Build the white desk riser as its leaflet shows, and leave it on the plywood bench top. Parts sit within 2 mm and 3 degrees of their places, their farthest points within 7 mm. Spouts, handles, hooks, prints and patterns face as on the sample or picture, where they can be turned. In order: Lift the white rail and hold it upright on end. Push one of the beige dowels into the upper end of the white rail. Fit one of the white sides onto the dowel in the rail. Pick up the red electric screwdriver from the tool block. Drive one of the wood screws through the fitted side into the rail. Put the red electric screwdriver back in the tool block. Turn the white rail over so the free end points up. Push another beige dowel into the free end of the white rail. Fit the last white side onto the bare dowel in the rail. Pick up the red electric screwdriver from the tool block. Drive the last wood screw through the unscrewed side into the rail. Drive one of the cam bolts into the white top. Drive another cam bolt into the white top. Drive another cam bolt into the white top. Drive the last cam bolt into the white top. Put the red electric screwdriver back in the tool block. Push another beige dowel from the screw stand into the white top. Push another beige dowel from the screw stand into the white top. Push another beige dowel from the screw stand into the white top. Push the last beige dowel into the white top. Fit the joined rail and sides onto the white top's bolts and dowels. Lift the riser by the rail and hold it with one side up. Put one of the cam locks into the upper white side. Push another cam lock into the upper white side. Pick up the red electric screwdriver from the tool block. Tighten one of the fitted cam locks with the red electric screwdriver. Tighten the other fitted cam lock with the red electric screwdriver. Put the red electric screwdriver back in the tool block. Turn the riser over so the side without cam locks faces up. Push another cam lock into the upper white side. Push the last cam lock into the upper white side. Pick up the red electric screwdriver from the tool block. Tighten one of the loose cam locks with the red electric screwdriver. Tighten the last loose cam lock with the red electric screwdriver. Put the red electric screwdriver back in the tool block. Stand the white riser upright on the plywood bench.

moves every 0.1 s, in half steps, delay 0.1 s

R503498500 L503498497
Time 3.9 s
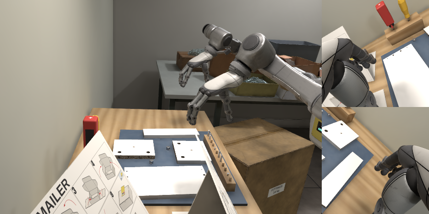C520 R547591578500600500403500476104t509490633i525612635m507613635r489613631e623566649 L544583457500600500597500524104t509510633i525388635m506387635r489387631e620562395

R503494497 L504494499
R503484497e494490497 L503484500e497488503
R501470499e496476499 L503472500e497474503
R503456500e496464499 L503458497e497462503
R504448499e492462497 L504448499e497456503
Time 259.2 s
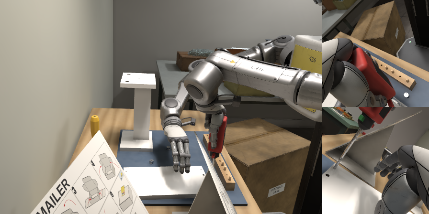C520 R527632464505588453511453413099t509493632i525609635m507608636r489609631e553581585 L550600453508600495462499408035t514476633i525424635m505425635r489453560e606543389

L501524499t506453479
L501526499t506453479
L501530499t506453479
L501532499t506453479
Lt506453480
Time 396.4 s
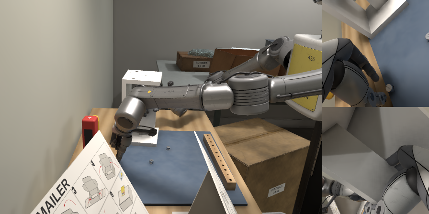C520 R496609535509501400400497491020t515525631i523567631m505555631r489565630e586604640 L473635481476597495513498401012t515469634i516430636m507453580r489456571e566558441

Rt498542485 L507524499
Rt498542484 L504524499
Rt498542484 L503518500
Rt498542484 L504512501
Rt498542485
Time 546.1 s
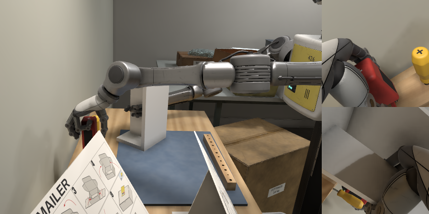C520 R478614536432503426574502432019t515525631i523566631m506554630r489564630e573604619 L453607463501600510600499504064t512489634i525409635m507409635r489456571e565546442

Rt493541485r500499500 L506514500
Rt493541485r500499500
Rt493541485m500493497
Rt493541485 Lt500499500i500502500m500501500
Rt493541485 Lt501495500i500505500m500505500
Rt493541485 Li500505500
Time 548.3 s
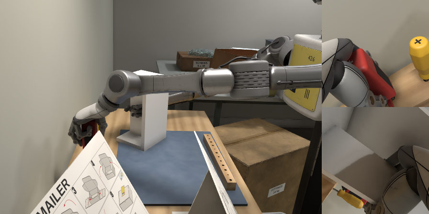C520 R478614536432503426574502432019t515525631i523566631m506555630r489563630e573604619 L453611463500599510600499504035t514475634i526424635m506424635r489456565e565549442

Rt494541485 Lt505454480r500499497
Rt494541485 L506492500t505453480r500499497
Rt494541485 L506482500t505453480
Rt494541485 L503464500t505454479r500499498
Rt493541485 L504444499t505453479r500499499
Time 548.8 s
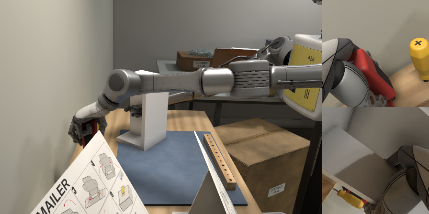C520 R478614536432503426574502432019t515525631i523566631m506555630r489563630e573604620 L452609463500599510600499504035t514475634i526424635m506424635r489454561e565547442

Rt493541485 L506434500t505453479m500524490
Rt493541485 L506428500500498500500t505453479
Rt493541485 L508420506t505453479e497458511
Rt493541485 L512414513t505453479e498452510
Rt493541485 L521410527t505453479e503450503
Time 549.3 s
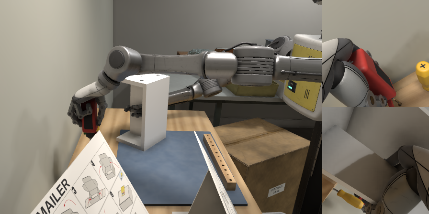C520 R478614536432503426574502432019t515525631i523566631m506555630r489563630e573604620 L453590465500599510600499505035t514475634i527424635m508424635r489454560e566536440

Rt493541485 L530408540500498500500t505453479e509448497
Rt493541485 L536406552t505453479e508446500
Rt493541485 L540408556500498500500t505453479e510444504
Rt493541485 L539410557t505453479e508446511
Rt493541485 L539410557499498499500t505453479e508450520
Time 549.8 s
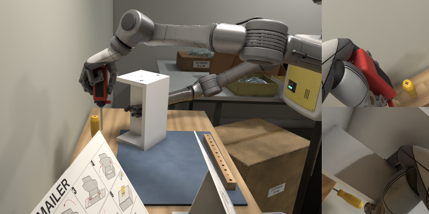C520 R478614536432503426574502432019t515525631i523566631m506554630r489563630e573604620 L460570476499599510600500506035t514475634i527424635m508424635r489454560e569524438

Rt493541485r500498500 L539408557t505453479e508448526
Rt493541485 L539408557500498500500t505453479
Rt493541485 L539408557500498500500t505453479
Rt493541485r500499500 L539410557500498500500t505453479
Rt493541485 L538414560t505453479
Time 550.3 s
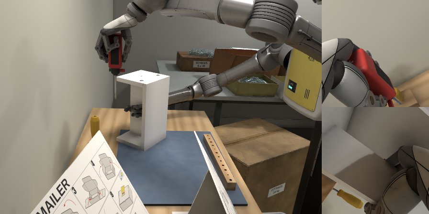C520 R478614536432503426574502432019t515525631i523566631m506555630r489564631e573604619 L470545492499600509600500508035t514475634i527424635m508424635r489454560e573507443

Rt493541485 L541422563500498500500t505453479
Rt493541485 L547442572t505453479e508462540
Rt493541485 L552464580500498500500t505453479e506468538
Rt493541485 L556482587t506453479e502476537
Rt493541485 L559492593500498500500t506453479e502480540
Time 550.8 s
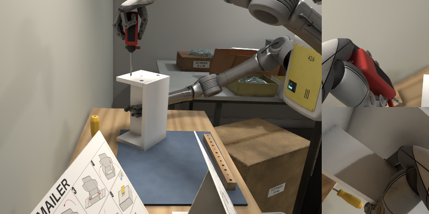C520 R478614536432503426574501432019t515525631i523566631m506555630r489564631e573604619 L482532512499600509600501510035t514475634i527424635m508424635r489454560e576497451

Rt493541485 L560498594t506453479e501482544
Rt493541485 L561498592499498499500t506453479e501486547
Rt493541485 L561496592499498499500t506453479e500486552
Rt493541485 L559498590500498500500t506453479e500486555
Rt493541485 L552502580t506453479e502490551
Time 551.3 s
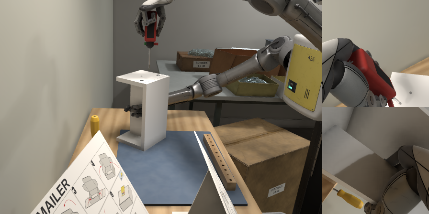C520 R478614536432503426574501432019t515525631i523566631m506555630r489564631e573604619 L497532537498600508599501512035t514475634i527424635m508424635r489454560e577491462

Rt493541485 L543508564500498500500t506453479i496525491e499496542
Rt493541485 L528510537t506453479e497502528
Rt493541485r500498499 L514510514501500499500t506453479e496506513
Rt493541485 L506506500t506453479
Rt493541485r500497499 Lt506453479
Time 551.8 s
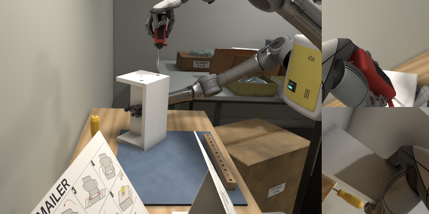C520 R478614536432503426574501432019t515525631i523566631m506555630r489564630e573604619 L503535546499600508599500513035t514475634i526424635m507424635r489454560e578491468

Rt493541485r500497499 Lt506453479
Rt493541485 Lt506453479
Rt493541485 Lt506453479
Rt493541485r500498500 Lt506453479
Rt493541485 L501496496t506453479
Rt493541485 Lt506453479
Rt493541485 L501496496t506453479
Rt493541485r500498500 Lt506453479
Rt493541485 Lt506453479
Rt493541485 Lt506453479
Rt493541485r500499500 L503500497t506453479
Rt493541485 L504506496t506453479
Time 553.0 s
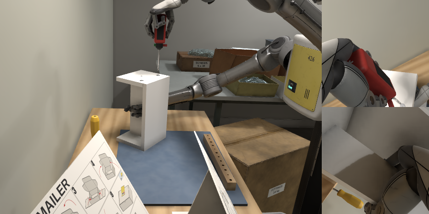C520 R478614536432503426574502432019t515525631i523566631m506555630r489564631e573604619 L503535546499600509599500513035t514475634i526424635m507424635r489454560e577491468

Rt493541485 L504512496499500501500t506453479
Rt493541485 L504514496t506453479
Rt493541485 L503514497t506453479
Rt493541485 L503510497t506453479
Rt493541485 L503506497t506453479
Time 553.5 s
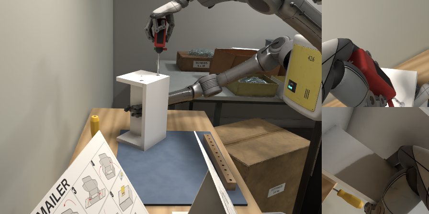C520 R478614536432503426574501432019t515525631i523566631m506555630r489565631e573604619 L503539546498600508599501513035t514475634i526424635m507424635r489454560e577492467

Rt493541485 L504504499t506453479
Rt493541485 L503502497t506453479
Rt493541485 L503504497t506453479
Rt493541485 Lt506453479
Rt493541485 L501506499t506453479
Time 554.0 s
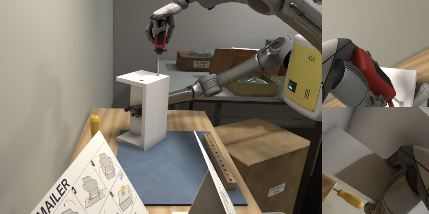C520 R478614536432503426574502432019t515525631i523566631m506555630r489565631e573604619 L504540546498600508599501513035t514475634i526424635m507424635r489454560e576493466

Rt493541486 Lt506453479
Rt493541486 L501508499t506453479
Rt493541485 Lt506453479
Rt494542485 Lt506453479
Rt493542485m500494498 L503506497t506453479
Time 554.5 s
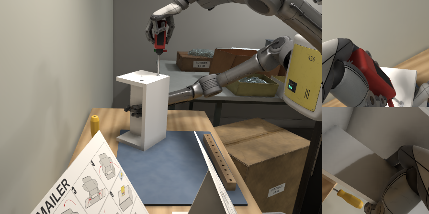C520 R478614536432503426574502432019t515525631i523566631m506554630r489565631e573604619 L504541546498600508599501513035t514475634i526424635m507424635r489454560e576493466

Rt493541486 Lt506453479
Rt493541486 Lt506453479
Rt493541485 L500508497t506453479
Rt494542485 Lt506453479
Rt493541485 Lt506453479
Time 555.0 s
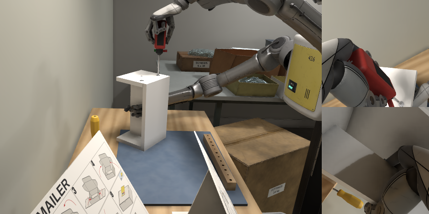C520 R478614536432503426574501432020t515525631i523566631m506555631r489565631e573604619 L504541546498600508599501513035t514475634i526424635m507424635r489454560e576493466

Rt493541485r500498499 Lt506453479
Rt493541485 Lt506453479
Rt493541485r500497499 Lt506453479
Rt493541485r500496499 Lt506453479
Rt494541485 Lt506453479
Rt494541485r500498500 L501510499t506453479
Rt494542485m499493497 L501514499t506453479
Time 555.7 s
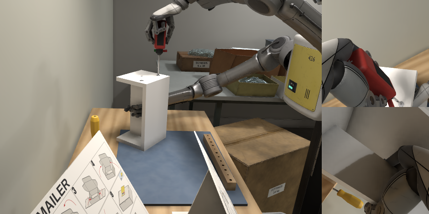C520 R478614536432503427574501432020t515525631i523566631m506555631r489563630e573605619 L503541546498600508599501513035t514475634i526424635m507424635r489454560e576493466

Rt494542485r500499500 L501518499t506453479
Rt494542485r500499500 L501524499t506453479
Rt494542485m500492496 L501528499t506453479
Rt494542485 L501530499t506453479i497525492
Rt494542485 Lt506453479
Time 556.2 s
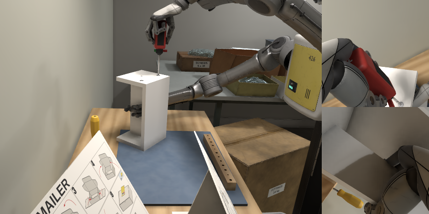C520 R478614536432503427573502432020t515524631i523566631m506554630r489565631e573605619 L504541546497600509599501514035t514475634i525423635m507424635r489454560e576493466

Rt494542485m500494498 Lt506454479
Rt494542485 Lt506454479
Rt494542485 Lt506454479
Rt494542485m499494498 L500530497t506454479
Rt494542485 Lt506454480
Rt494542485 Lt506454480
Rt494542485m499493496 Lt506454480
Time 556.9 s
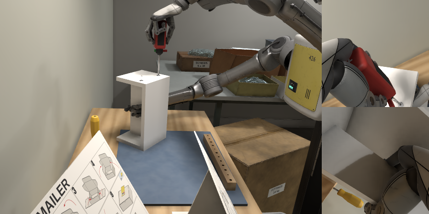C520 R478614537432503427573501432020t515524631i523566631m506555631r489565631e573605619 L504541546497600509599501515035t514475633i525423635m506424635r489454560e576493466

Rt494542485 Lt506454480
Rt494542485m500492496 Lt506454480
Rt494542485 L501532499t506454480
Rt494542485m500494498 Lt506454480
Rt494542485m499495499 L501534499t506454480
Rt494542485 Lt506454480
Rt494542485m500493497 L499536499t506454480
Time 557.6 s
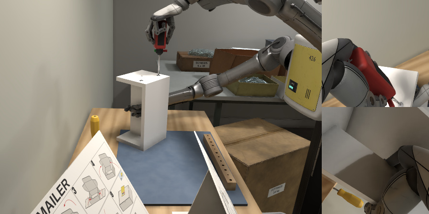C520 R478614537432503427573501432020t515524631i523566631m506555631r489565631e573605619 L504541546497600509599502515035t514475633i524423635m506424635r489454560e576493466

Rt494542485 L499538499499508499500t506454480
Rt494542485 L499538499499514499500t506453480
Rt494542485m499495498 L500538497499520499500t506453480
Rt494542485 L499538499497528497500t506454480
Rt494542485 L499538499497530497500t506454480e491522476
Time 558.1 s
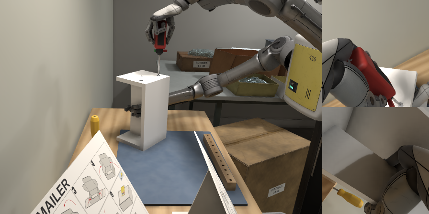C520 R478614537431503427573501431020t515524631i523566631m507555631r489565631e573605619 L504541546497600509599502510035t514475633i524423635m506424635r489454560e575494465

Rt494542485m500493497r500497499 L499538499499528499500t506454480e491520479
Rt494542485 L500538497499520499500t506454480
Rt494542485m499494498 L500538497499512499500t506454480
Rt494542485m499495498 Lt506454480
R503506497500498500500t494542485m499494498r500497499 Lt506454480
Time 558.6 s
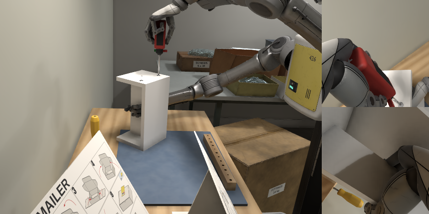C520 R478614537431503427573501431020t515524631i523566631m507555631r489564631e573605619 L504541546499600509600502494035t514475633i525423635m506424635r489454560e575495462

Rt494542485m500493497 Lt506454480
Rt494542485 Lt506454480
Rt494542485r500497499 L500536497t506454480
Rt494542485m499494498 L500530497t506454480
Rt494542485r500496499 L500520497t506454480
Rt494542485r500497499 L501506499t506454480
Rt494542485m499493497 L501490496t506454480
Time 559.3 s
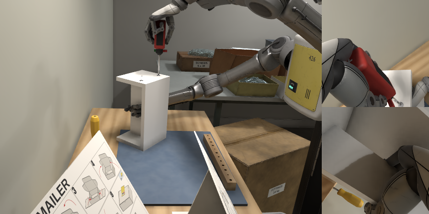C520 R478614537431503427573501431020t515524631i523566631m507555631r489563630e573605619 L503541546500600509600501494035t514475633i525423635m506424635r489454560e575495462

Rt494542485 L499472493t506454480
Rt494542485m499492496r500498500 L491460479499498501500t506453480
R504506499t494542485 L478462457499492501500t506453480
Rt494542485 L464472437500486503500t506453479
Rt494542485 L452482421501480501500t506453479e499502484
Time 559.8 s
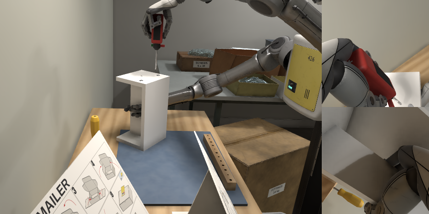C520 R478614537432503427573501432020t515524631i523566631m506555630r489564630e573605620 L498534538499600508600501498035t514475633i525424635m507424635r489454560e577493459

Rt494542485 L449490418500480500500t506453479e497506486
Rt494542485 L456500431499482501500t506453479e495512491
Rt494542485 L470506451499488501500t506453479e493514496
Rt494542485 L485510473499492501500t506453479
Rt494542485 L497506489t506453479
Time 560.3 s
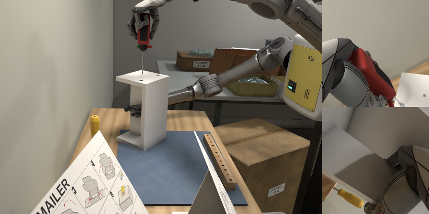C520 R478614536432503427573501432020t515524631i523566631m506554630r489564630e573605620 L488534523498600507599501512035t514475633i525424635m507424635r489454560e576495456

Rt494542485 Lt506453479
Rt494542485 Lt507453479
Rt494542485 Lt507453479
Rt494542485 Lt507453479
Rt494542485 L504500499501500501500t507453479
Rt494542485 L504506499t507453479
Rt494542485 L506512497t507453479
